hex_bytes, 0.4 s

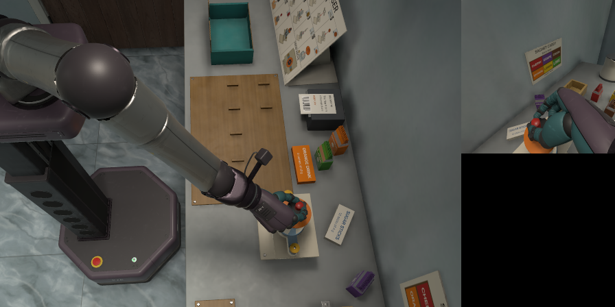R 172 891 297, 60 71 38, 54 -1 -84, 5, tips 16 32 124, 16 60 125, 6 45 63, -11 43 56, -22 42 50. Base. Camera 1163, 1 90 44, 100 -1 0

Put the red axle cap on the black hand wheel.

7EE80280F800800800FFF7F176D82F7EA87E826800800800800800800800800800800800800
